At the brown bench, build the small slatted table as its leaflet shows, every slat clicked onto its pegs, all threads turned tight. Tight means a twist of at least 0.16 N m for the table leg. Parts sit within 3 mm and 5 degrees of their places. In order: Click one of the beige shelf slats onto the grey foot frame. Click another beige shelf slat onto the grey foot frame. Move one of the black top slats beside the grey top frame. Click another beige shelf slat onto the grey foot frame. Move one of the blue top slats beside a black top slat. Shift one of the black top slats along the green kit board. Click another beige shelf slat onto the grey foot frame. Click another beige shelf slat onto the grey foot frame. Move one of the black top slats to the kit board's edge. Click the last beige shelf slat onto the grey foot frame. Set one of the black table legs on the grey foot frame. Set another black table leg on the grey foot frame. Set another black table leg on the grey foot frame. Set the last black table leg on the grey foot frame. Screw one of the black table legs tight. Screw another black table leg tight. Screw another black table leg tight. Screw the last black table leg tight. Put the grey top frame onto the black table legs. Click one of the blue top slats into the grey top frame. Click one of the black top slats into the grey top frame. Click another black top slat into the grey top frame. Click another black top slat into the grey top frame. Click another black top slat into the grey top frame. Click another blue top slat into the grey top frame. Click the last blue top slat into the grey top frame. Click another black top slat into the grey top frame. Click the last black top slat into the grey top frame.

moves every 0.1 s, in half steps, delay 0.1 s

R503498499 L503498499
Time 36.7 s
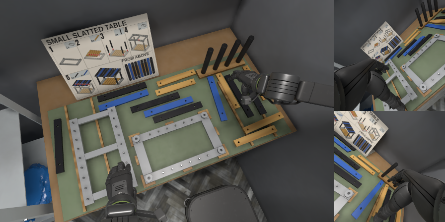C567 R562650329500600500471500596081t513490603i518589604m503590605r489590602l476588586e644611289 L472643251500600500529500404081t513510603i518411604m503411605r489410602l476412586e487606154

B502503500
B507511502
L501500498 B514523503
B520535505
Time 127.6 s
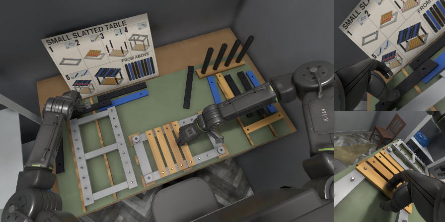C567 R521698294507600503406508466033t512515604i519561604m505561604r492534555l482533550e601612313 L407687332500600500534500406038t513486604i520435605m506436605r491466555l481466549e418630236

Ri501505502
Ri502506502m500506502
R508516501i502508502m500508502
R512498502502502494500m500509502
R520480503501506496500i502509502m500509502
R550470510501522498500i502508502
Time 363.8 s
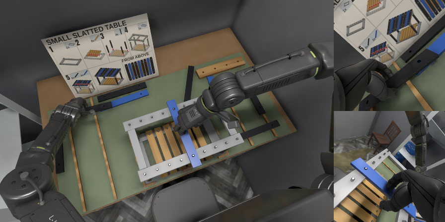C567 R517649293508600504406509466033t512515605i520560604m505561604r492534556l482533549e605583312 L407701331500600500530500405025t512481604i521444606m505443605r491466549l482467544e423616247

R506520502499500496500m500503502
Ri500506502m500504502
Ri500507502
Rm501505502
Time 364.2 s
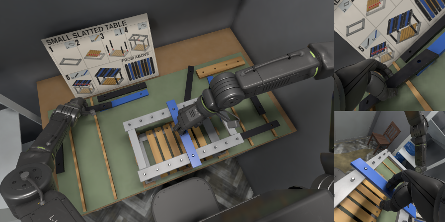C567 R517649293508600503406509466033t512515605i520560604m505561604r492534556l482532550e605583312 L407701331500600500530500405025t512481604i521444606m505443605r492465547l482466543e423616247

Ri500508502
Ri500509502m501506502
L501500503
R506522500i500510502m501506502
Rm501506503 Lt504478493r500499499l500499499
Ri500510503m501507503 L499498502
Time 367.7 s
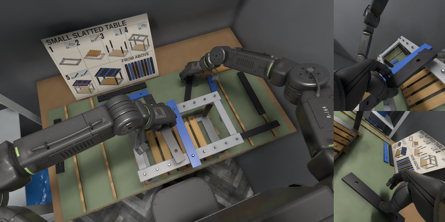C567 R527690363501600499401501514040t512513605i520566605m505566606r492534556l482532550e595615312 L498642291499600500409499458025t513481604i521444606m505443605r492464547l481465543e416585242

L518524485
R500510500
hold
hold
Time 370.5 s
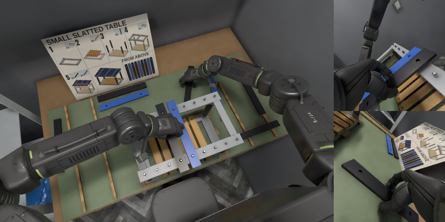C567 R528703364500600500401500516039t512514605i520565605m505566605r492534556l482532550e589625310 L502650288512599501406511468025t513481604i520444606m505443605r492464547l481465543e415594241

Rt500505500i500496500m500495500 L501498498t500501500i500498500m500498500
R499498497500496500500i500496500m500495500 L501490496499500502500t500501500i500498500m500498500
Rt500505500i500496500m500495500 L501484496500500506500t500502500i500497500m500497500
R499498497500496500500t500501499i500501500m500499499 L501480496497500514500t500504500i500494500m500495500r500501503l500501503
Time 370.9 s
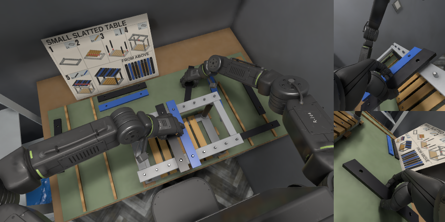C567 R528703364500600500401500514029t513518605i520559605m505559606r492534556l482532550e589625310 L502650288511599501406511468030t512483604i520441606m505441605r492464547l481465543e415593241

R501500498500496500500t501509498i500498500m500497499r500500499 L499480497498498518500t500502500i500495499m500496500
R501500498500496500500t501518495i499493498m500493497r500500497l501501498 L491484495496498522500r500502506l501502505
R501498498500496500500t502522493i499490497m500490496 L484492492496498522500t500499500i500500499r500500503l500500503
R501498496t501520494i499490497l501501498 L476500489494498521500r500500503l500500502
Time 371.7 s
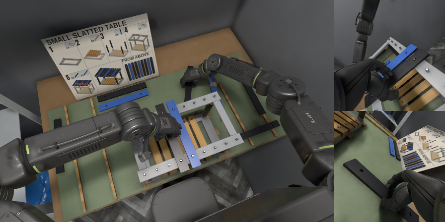C567 R528704364500600500400500510025t513521604i520558605m505558605r492534551l482533547e587626309 L498647286492600497406491466036t512485605i520437605m505437605r492465554l482466548e417585243

Ri499490498r500500498l500501498 L501520498r500501501l501501502
L501520496i500500501l501501501
Rr499500498l500501498 L499522497i500499501
R498498499 L497522497m500497501
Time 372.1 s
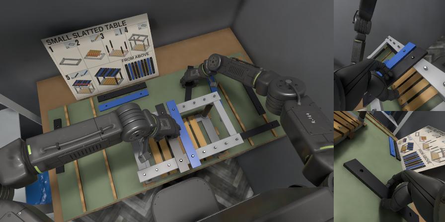C567 R528704364500600500400500510025t513521604i520558605m505558605r492534549l482534544e586626309 L498649286491600497406491467034t512485605i520439604m505439604r492466555l482467550e417586244

Li501496502
Rm500490497r500501499 Lm501496502
Li501495502m501495502
Li501494502m501495502
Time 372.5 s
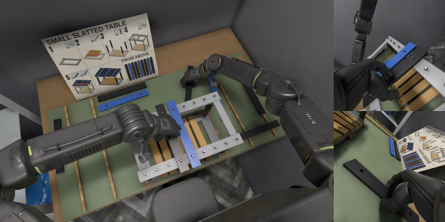C567 R528704364500600500400500510025t513521604i520558605m505558605r491534548l482535543e586626309 L498649286492600497406492467034t512485605i520439604m505439604r492466555l482467550e417587244

Lm500494502
Li501493502
Li501492502m500493502
R498498499
Li501492502m501493502
Li501492502m501493502
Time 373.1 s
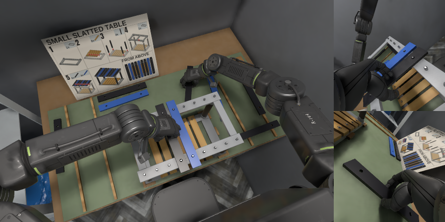C567 R528703364500600500400500510025t513521604i520558605m505558605r492535548l482535543e586626309 L498649286493600498406492467035t512485605i520438605m505438605r492466555l482467550e417587243

Li501491502
Lm500493502
Lm500493502
Li501490501m500493502
R500490500 L497510497498498506500t500502500i501488501m500490501
R500476500 L492490497498496506500i501487501
R500462500 L475476499499484504500m500490501
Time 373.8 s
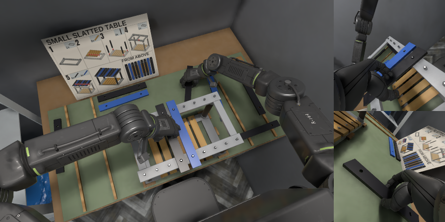C567 R527703364500600500400500510025t513521604i520558605m505558605r492535548l482535543e586626309 L497648286492600497406492466038t512486605i520436606m505434605r492466555l482467550e417587243

R499448497e526462511 L448472502499464502500i501489500
R496434492e527454514 L416476503500442500500i500503499m500503500
R488418487e527444514 L393486501500428500500i499508499m500507499
R480404486e525440513 L380494503503420499500i499508499
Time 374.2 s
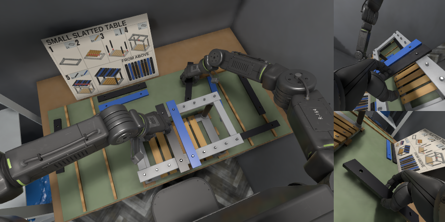C567 R527695365500600500400500510025t512521604i520558605m505558605r492535548l482535543e591620311 L488645287493600495416491447046t512487605i520428606m505429606r492466555l482467550e413585236

R473392486e518434515 L377500504503418499500m500504499
R473386488500500500500 L376502506503416499500
R473382488 L378502509502416501500
R473382486 L378506507502416501500
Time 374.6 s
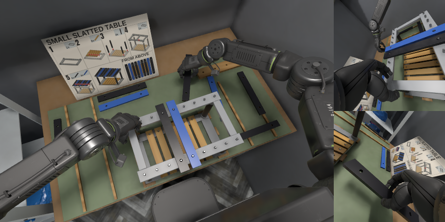C567 R522677363500600500400500510025t512521604i520558605m505558605r492535548l482535543e595609314 L468645287497600493449493415041t512487605i520434605m505434605r492466555l482467550e407587218

R474380484e504438508 L381510505502416501500
R475382476500498500500e504434501 L383518504502416501500e498512452
R476386466500496500500e508436501 L385526505504416501500
R481398446500492500500e516444497 L389536506504416501500
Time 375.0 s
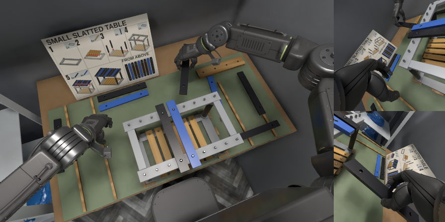C567 R518657360500600500400500510025t512521604i520558605m505558605r492535548l482535543e597598315 L448647289501600493494493400041t512487605i520434605m505434605r492466555l482467550e405590206

R486412427500486500500e524448492 L394544506503416503500
R496432407498482499500e534460489 L398552505503416503500
R502454390497478501500e539468487 L401562504501416503500
R509474382497476501500 L402568505503416503500
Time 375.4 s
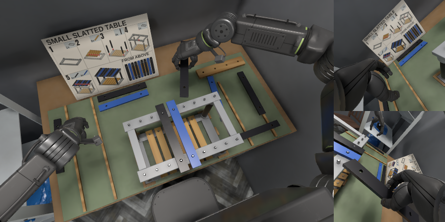C567 R515643348500600501400500502025t512521604i520558605m505558605r492535548l482535543e602589313 L430654290503600496540495409041t512487605i520434605m505434605r492466555l482467550e405592203

R513490377497476501500 L405574504503416503500
R516498376498474499500t502520494i498489497r500501499 L407576504502416505500
R517502376498474499500e533494486 L407578504501416504500
R517504376498474499500e526494488 L406578506501418504500
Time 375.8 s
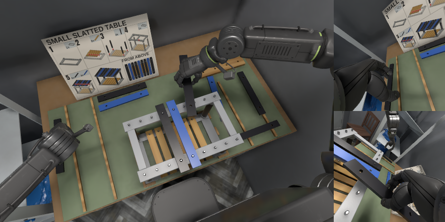C567 R517641328500600501401500489025t512521604i520558605m505558605r492535547l482535543e609586311 L414666291504600498578496438040t512487605i520434605m505434605r492466555l482467550e405595208

R516504376498474499500e523492489 L406580506501418504500
R517504378498476499500e518496492 L407578504501416504500
R515502384500476500500e513498494 L409578505501416504500
R514506399499480502500e506500496 L413574504501420504500
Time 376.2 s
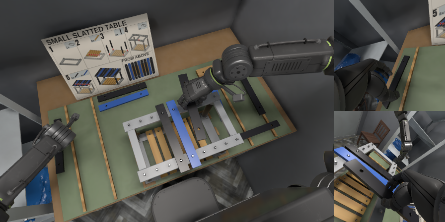C567 R519642309501600501403501475025t512521604i519558605m505558605r492536547l482535543e613584309 L398679292503600500598497480040t512487605i520434605m505434605r492466555l482467550e407599218

R511510417497482501500 L424570504499430504500
R509516441497488501500 L442564502499444504500
R507522464498492499500 L463556501499464502500
R505522481 L483542500499480502500
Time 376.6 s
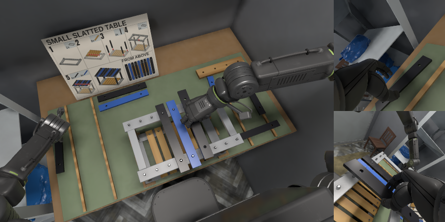C567 R521643296500600500406500466025t512521604i519558605m505558605r492536547l482535543e615584308 L385691292501600500598499519040t512487605i520434605m505434605r492466555l482467550e411606230

L494524500
R502506494
hold
hold
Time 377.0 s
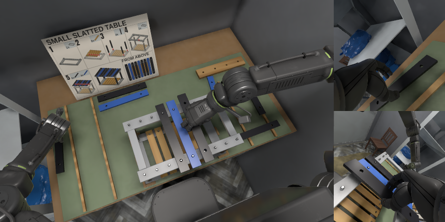C567 R521646294500600500406500465025t512521604i519558605m505558605r492536547l482535543e614585308 L384695293501600500597499524040t512487605i520434605m505434605r492466555l482467550e414610234

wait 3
R503500497 L503498499
R505500498
hold
L503498499
hold
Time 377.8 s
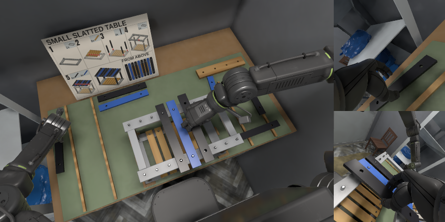C567 R522646294500600500406500465025t512521604i519558605m505558605r492536547l482535543e615585308 L384695293501600500597500524040t512487605i520434605m505434605r492466555l482467550e414610234

hold
R501504498499498504500 L503516497502498501500
R501508498498498506500 L504534495501498503500e513514517
R501510498498498506500 L504546495
R503508499 L504546495
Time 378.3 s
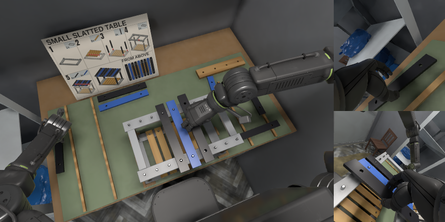C567 R521647294499600500407499464025t512521604i519558605m505558605r492536547l482535543e615586308 L384697293500600500597500525040t512487605i520434605m505434605r492466555l482467550e414612235

R504508499497500508500 L501530496
R504508499496500511500
R505508498494500517500
R505508498494500517500
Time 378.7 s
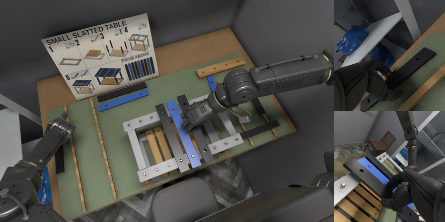C567 R521648294495600498407495464025t512521604i519558605m505558605r492536547l482535543e617588308 L384703293500600500597500525041t512487605i520434605m505434605r492466555l482467550e416614237

R504506499495500513500
hold
R503500499 L501500498
hold
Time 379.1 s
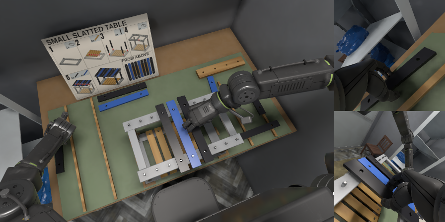C567 R522650294487599495408486464025t512521604i519558605m505558605r492536547l482535543e620592306 L384703292499600500597500525040t512487605i520434605m505434605r492466555l482467550e416615237

Rt501519495m500489496
hold
R501500498t501510498i500494499m500495498 Lt500496500i500505500m500505500
Rt500501500i500501500m499500500 L503500499500502500500
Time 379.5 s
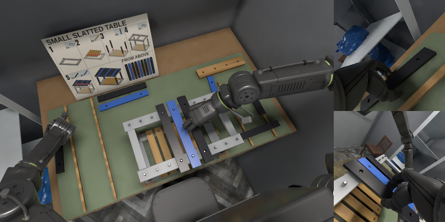C567 R522650294487599495408486464025t512520604i519558605m505557605r492536547l482535543e620592306 L384703292500600500597500525041t512487605i520434605m505435605r492466555l482467550e416615237

Rt500499500m500501500 Li500505500m500505500
Ri500502500m500502500 L501500498500504500500t500495500i500505500m500505500
R501494498501500498500t500499500i500502500m500502500 Lt500495500i500505500m500505500
R501488498502500494500t500498500i500503500m500503500 L501500498500504500500t500495500i500505500m500505500
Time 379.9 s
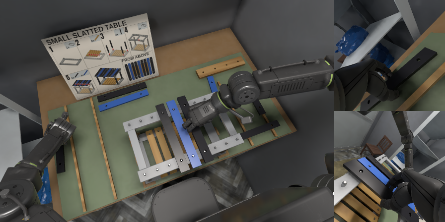C567 R522650294487599495408486464029t512518605i520560605m505559605r492536547l482535543e620592306 L384703293500600500597500524033t512486605i520440605m505440605r492466555l482467550e416615237

R501482498504502489500t500496500i500503500m500504500r500499501l500500501 L501500498500504500500t500494500i500505500m500505500
R501480498506502483500t500497500r500498503l500499503 L501500498500504500500t500493500i500505500m500505500
R504482499508502479500r500499505 L501500498500504500500t500493499i500502499m500502499
R515488501508502477500l501499504e483464506 Lt501485496i499505498m500505497r500500498l500500499
